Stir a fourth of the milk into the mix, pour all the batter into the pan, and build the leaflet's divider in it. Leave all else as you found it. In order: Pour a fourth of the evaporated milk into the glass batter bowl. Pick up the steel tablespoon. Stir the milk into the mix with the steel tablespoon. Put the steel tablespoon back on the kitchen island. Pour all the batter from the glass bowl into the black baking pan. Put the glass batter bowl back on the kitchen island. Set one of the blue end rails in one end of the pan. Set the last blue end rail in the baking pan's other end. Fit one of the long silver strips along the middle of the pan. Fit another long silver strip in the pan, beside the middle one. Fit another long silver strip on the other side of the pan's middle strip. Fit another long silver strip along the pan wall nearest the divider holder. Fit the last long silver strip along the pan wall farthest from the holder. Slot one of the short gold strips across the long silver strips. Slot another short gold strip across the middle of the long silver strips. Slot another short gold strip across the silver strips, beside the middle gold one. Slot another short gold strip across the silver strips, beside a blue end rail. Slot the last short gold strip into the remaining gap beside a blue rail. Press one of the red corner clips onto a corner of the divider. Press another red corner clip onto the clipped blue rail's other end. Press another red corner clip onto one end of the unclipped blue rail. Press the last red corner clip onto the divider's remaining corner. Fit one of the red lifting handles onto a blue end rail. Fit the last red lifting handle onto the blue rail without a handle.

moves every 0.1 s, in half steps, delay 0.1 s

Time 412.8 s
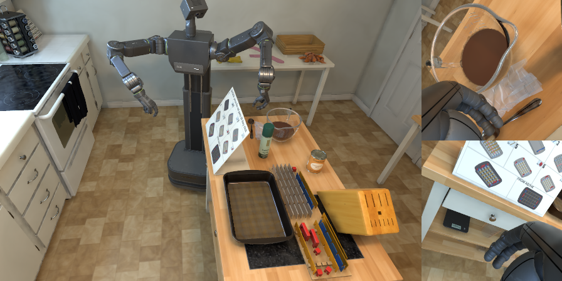C540 R424705559491599507593510465040t513513605i520565605m505566605r492534555l482533550e369645626 L567689555445582516416447486019t512476604i520445605m506445605r492466555l482467550e573612617

R618452491488482481500
R617454490489482479500
R617454490489484479500
R617454490491484480500
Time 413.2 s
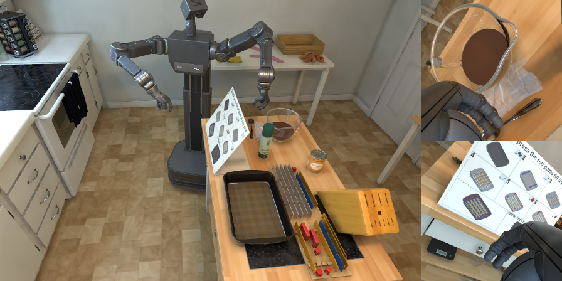C540 R445697557502600500597498476040t513513605i520565605m505566605r492534555l482533550e377644619 L567689555445582516416447486019t512476604i520445605m506445605r492466555l482467550e573612617

R611456491490484482500
R577468494492488486500
R538482500
R510494504
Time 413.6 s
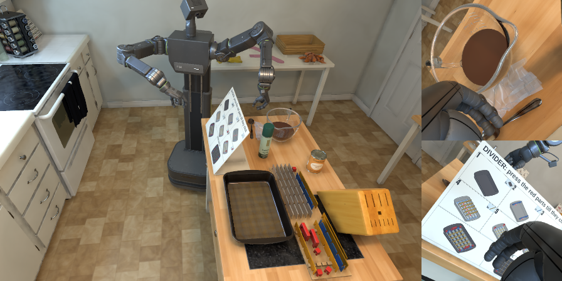C540 R465690555512599495598487485040t513513605i520565605m505566605r492534555l482533550e386645613 L568690555445582516416447486019t512476604i520445605m506445605r492466555l482467550e573612617

hold
hold
hold
hold
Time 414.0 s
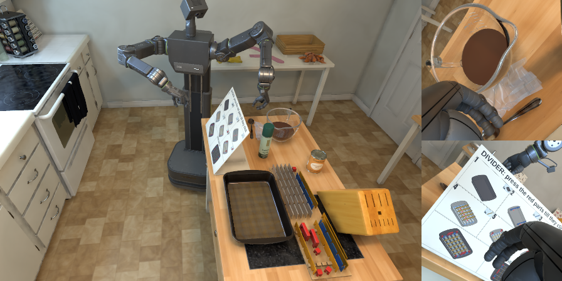C540 R466689555514599495598485486040t513513605i520565605m505566605r492534555l482533550e387645613 L567689555445582516416447486019t512476604i520445605m506445605r492466555l482467550e573612617

hold
R494500501
hold
hold
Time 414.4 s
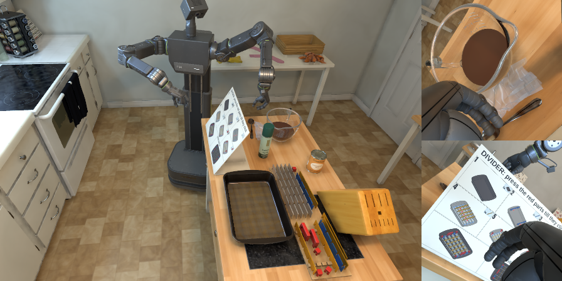C540 R466689555514599495598485486040t513513605i520565605m505566605r492534555l482533550e387645613 L567690555445582516416447486019t512476604i520445605m506445605r492466555l482467550e573612617

hold
hold
hold
R498490503e503488499 L498490503e498496496
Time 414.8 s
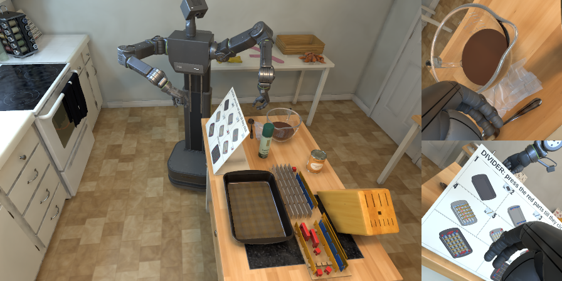C540 R466689554514599495598485486040t513513605i520565605m505566605r492534555l482533550e387645613 L567689555445582516416447486019t512476604i520445605m506445605r492466555l482467550e573612617

R498478503e503474499 L498476503e498482496
R498460503e504460498 L498458503e498466496
R498446503e504452498 L500444504e498454496
R498438503e504448498 L498438503e497448498
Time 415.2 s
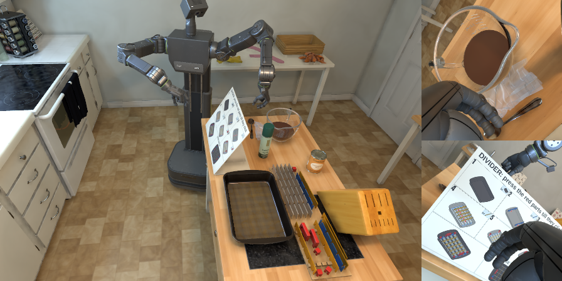C540 R466686554514599495598485486040t513513605i520565605m505566605r492534555l482533550e387641613 L567686555445582516416447486019t512476604i520445605m506445605r492466555l482467550e573609617

R498440503e504448498 L498440503e498448496
R498442503e504448498 L498442503e498448496
R498446503e504450498 L499446502e499450494
R498446503e504448498 L499446502e499450494
